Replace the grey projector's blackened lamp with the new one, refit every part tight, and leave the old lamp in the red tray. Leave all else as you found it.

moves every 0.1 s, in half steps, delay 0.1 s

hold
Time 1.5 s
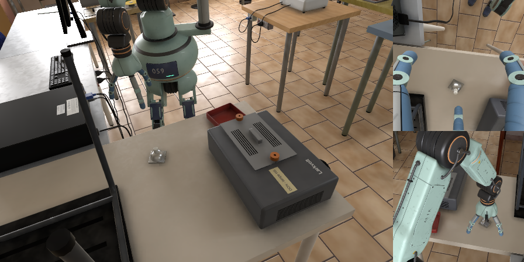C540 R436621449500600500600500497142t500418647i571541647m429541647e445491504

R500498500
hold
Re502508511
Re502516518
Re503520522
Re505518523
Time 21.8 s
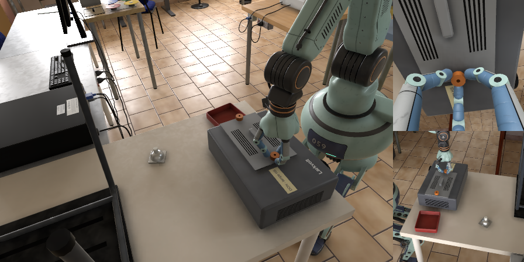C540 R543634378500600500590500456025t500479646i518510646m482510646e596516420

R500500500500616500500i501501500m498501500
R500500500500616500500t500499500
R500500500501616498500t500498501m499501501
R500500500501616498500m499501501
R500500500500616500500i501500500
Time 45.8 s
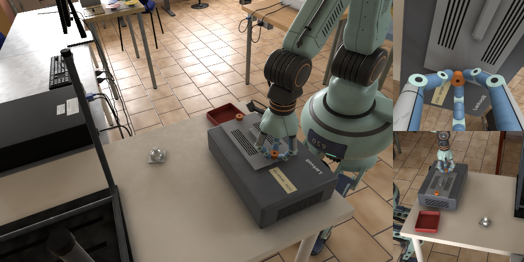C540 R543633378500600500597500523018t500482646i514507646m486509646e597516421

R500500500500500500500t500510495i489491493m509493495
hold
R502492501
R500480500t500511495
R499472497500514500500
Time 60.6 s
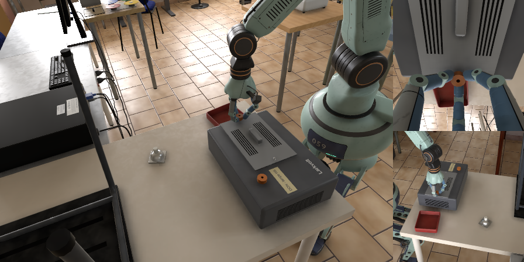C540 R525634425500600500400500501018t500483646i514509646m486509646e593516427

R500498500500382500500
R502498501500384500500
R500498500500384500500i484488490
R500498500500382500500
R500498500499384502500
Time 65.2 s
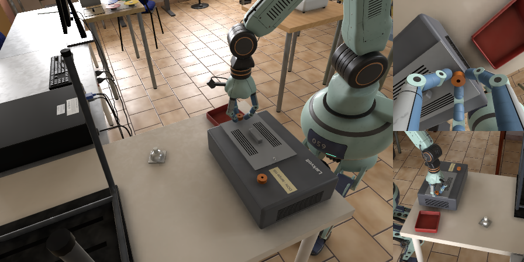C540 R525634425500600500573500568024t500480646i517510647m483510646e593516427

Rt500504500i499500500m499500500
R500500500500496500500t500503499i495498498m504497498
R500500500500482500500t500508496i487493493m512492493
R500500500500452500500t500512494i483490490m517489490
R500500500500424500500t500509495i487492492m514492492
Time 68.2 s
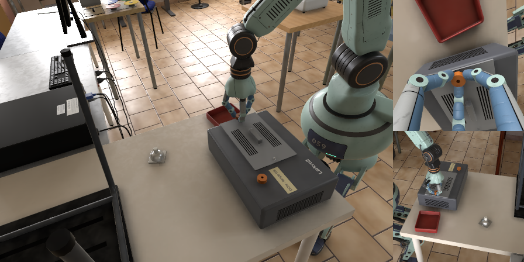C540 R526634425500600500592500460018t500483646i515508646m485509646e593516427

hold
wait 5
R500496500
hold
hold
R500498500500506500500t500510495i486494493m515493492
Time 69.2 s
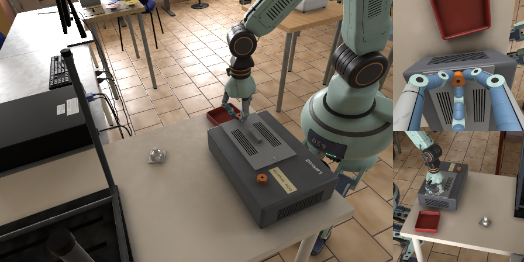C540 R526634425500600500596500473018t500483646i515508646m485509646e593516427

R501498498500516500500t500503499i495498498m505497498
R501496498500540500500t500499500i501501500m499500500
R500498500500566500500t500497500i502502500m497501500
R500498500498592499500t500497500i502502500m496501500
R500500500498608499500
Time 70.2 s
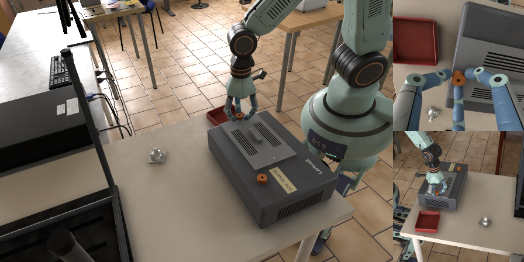C540 R525634425500600500504500400027t500479646i518510646m481511647e593516427

R500500500498618499500
R500500500500616500500
R500500500500616500500
R500500500500616500500
R500500500500618500500
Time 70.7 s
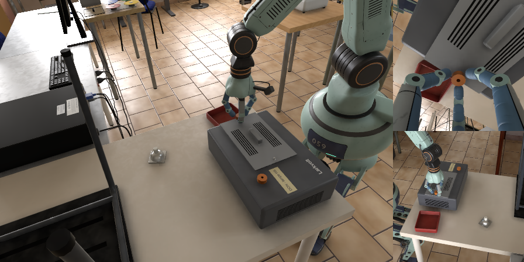C540 R525634425500600500407500462029t500478646i520511647m481512647e593516427

R500500500498618499500
R500500500498616499500
R500500500500616500500
R500500500500614500500
R500500500500616500500
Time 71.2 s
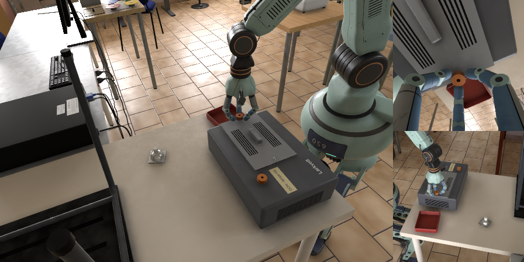C540 R525634425500600500425500567029t500478646i520511647m481512647e593516427

R500500500498618499500
R500500500498616499500
R502500501500616500500
R500500500501614498500
R500500500500608500500t500504500i496497500m504497500
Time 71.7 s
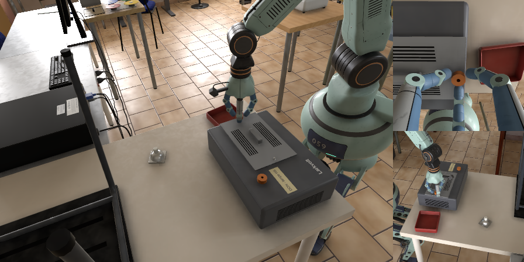C540 R526634425500600500526500597029t500478646i520511647m481512647e593516427

R500500500500586500500
R500500500500556500500t500504500m504497500
R500500500500532500500t500504500i495498500m505497500
Rt500500501i499500500m501500500
R500500500500496500500t500505498i492496496m508496496
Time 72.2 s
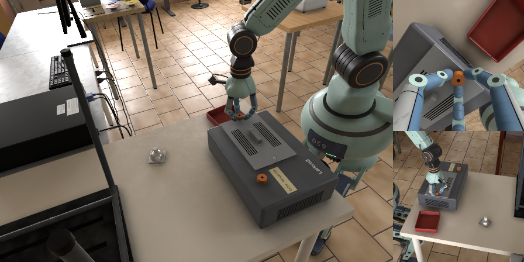C540 R525634425500600500582500558022t500481647i516509647m484509647e593516427

R500500500500482500500t500511494i485492491m514492491
R500500500500452500500i486493492m514492492
R500500500500424500500t500510495m513493493
R500498500500404500500i487492493
R500498500500390500500t500510495i487491492m515494492
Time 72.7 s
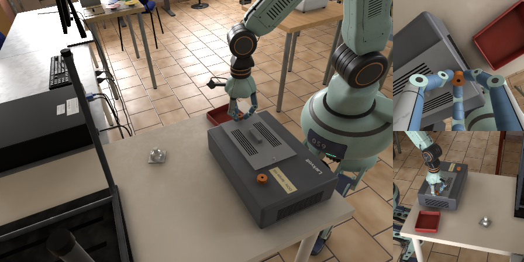C540 R526634425500600500558500581018t500482646i514509646m485507646e593516427

R500498500500384500500t500512495i485489491m517493491
R500498500499384502500t500513494i483488490m519492490
R500498500499384502500i483488489m519492489
R500498500502382501500
R500498500502382501500
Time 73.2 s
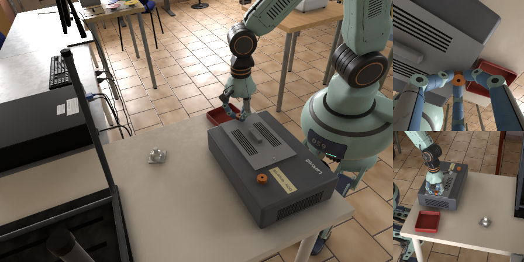C540 R526634425500600500456500590018t500483646i515509646m485507646e593516427

R500498500500384500500
R500498500500384500500
R500498500500384500500i483487489m519493489
R500498500500382500500
R500498500500384500500
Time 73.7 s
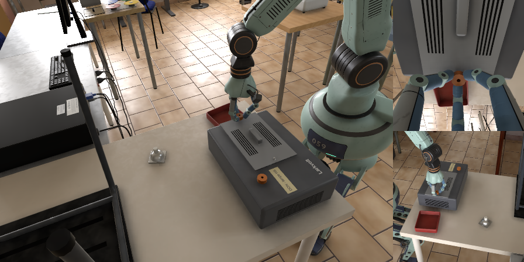C540 R526634425500600500401500511018t500483646i515509646m485507646e593516427

R501498498500384500500
R501498498500384500500
R500498500502384501500
R502498501501384503500
R502498501499384502500m519494490
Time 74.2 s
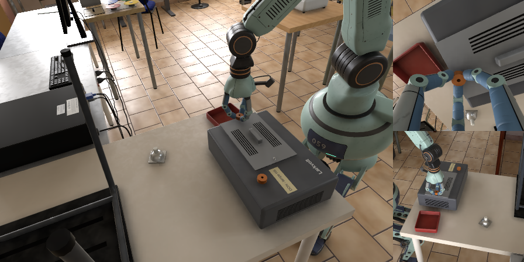C540 R525634425500600500455500411018t500483646i515508646m485508646e593516427

R502498501500384500500
R502498501500384500500
R502498501500384500500
R502498501502390501500
R502498501502398501500
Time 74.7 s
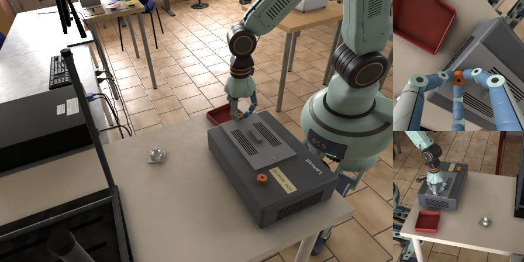C540 R525634425500600500559500419018t500483646i515508646m485508646e593516427

R502498501500420500500
R502500501500444500500
R500500500500468500500
hold
hold
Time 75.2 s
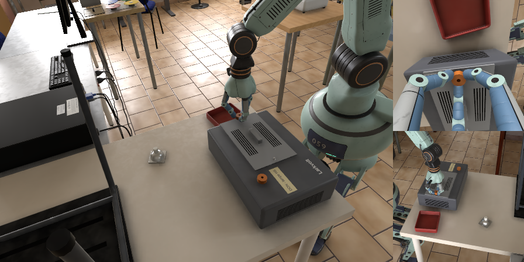C540 R525634425500600500596500471018t500483646i515508646m486508646e593516427

R501498503500508500500t500510495i487490492m515495493
R501498503500518500500t500503499i495497498m505498498
R502500501500540500500t500499500i501501500m499500500
R502500501500566500500t500497500i502502500m497501500
R500500500500592500500t500497500i503502500m497501500
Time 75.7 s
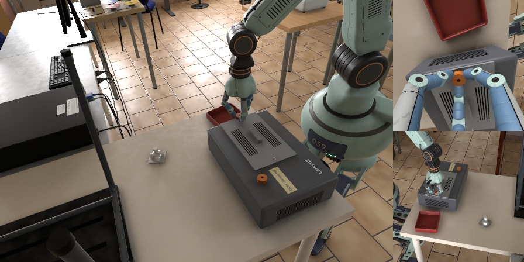C540 R525633425500600500591500458020t500481646i516508646m485509646e593516427

R500500500500608500500
R500500500498614499500t500499500
R500500500498616499500
R500500500500616500500i501501500m499501500
R500500500501616498500t500499500m498501500
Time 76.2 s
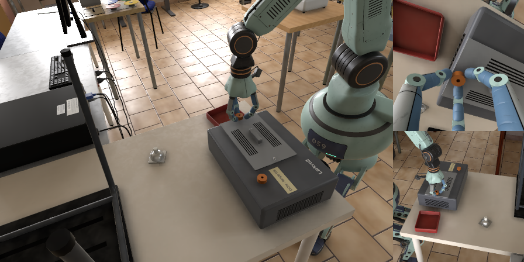C540 R526633425500600500514500401026t500479646i519510646m482510646e593516427

R500500500499616497500
R500500500500616500500m499501500
R500500500500618500500t500499500i500501500
R500500500500616500500
R499500502500616500500
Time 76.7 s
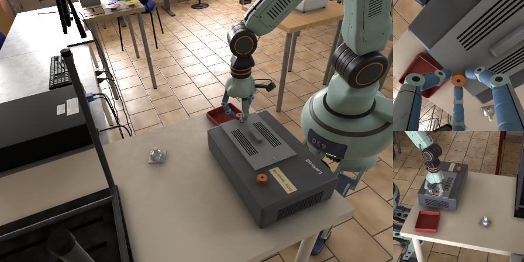C540 R526633425500600500418500443029t500478646i520511647m480511647e593516427

R500500500498616499500
R500500500498618499500
R500500500500618500500
R500500500500616500500
R500500500500616500500
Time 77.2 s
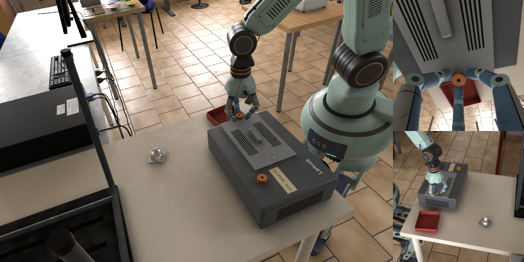C540 R526633425500600500412500548029t500477646i520512647m481511647e593516427

R500500500498616499500
R500500500498616499500
R500500500500616500500
R500500500500616500500
R500500500500616500500
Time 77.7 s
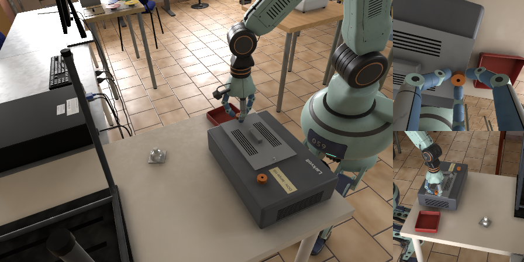C540 R526633425500600500504500600029t500477646i520512647m481511647e593516427

R500500500501608498500t500504500i496497500m504498500
R500500500500584500500
R500500500500556500500m504497500
R500500500500532500500t500504500i496497500m504497500
R500500500t500499500i495498500m500499500
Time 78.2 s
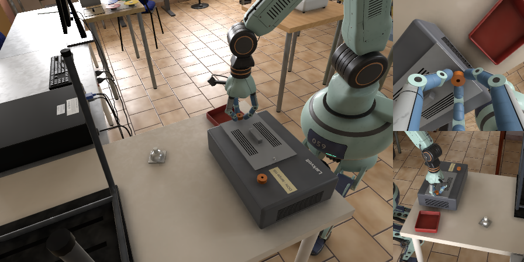C540 R526634425500600500576500564023t500480646i517510647m483510647e593516427

R500500500500496500500t500501500i499500499m502499499
R500500500500482500500t500506497i492496495m509495495
R501500498500452500500t500511495i487493492m514491492
R501500498500424500500m514491492
R500498500500404500500i488491493m513492493
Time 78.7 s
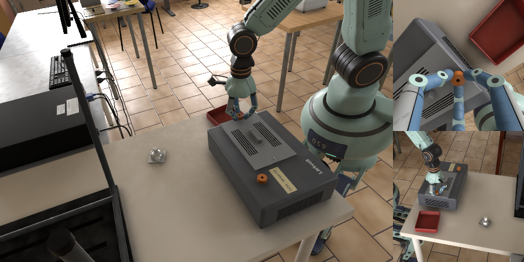C540 R526634425500600500570500571019t500482646i515509646m485509646e593516427

R500498500500390500500t500511495i486490492m514491492
R500498500500384500500t500512495i485489491m516491491
R501498498500384500500t500514494i483488490m518489490
R501498498500384500500
R500498500499386502500i483488489
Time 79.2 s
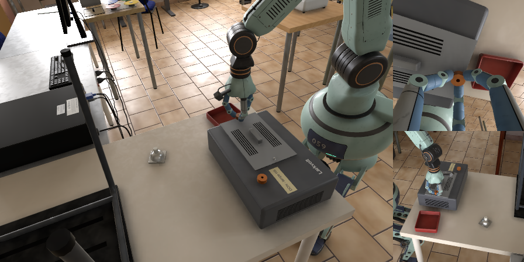C540 R525634425500600500476500597018t500483646i514509646m486509646e593516427

R500498500499384502500i483487489
R501498498500384500500
R501500498500384500500
R502500501500384500500
R502498501502382501500
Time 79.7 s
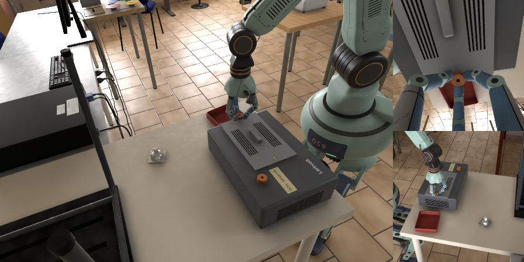C540 R525633425500600500406500533018t500483646i514509646m486509646e593516427

R502500501502384501500
R502500501500384500500
R502498501500384500500
R502498501500384500500
R502500501500382500500
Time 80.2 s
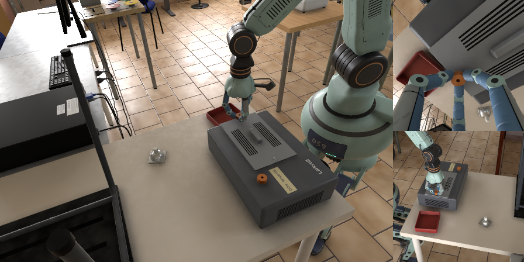C540 R525633425500600500436500423018t500483646i514509646m486509646e593516427

R501500503500384500500
R501498503502384501500i484486489m517489489
R499500502501384503500
R500500500500386500500
R499498502500392500500
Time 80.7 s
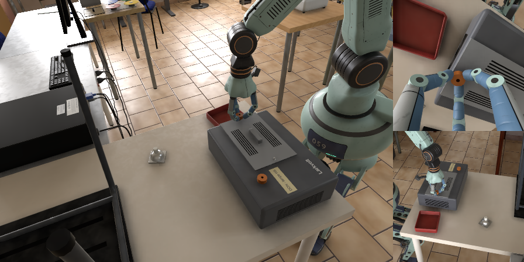C540 R526633425500600500541500409018t500482646i515508646m486509646e593516427

R499498502500400500500
R499496502499418502500
R499494502499444502500t500515492i483488489m515488490
R500494500502470501500
Rt500512494i486490492m512490493
